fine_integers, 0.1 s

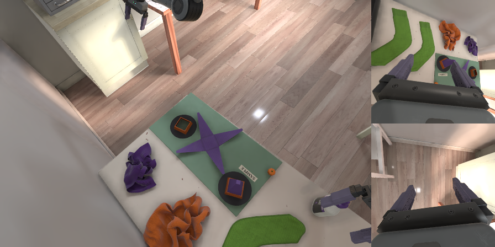R 236 -672 281, 40 -24 -89, 17 -93 32, 94. L 433 497 320, 63 -31 -72, -10 -94 32, 94. Base. Camera 677 277 892, -26 -41 -87, -71 70 -11
23613,-67155,28092,27772,3350,5454,9400,43350,49704,32047,26337,191,9594,9400,0,0,0

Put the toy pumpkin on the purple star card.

24014,-67012,28190,27571,4028,5326,7000,43349,49475,31947,26390,144,9664,5400,-1,2,0
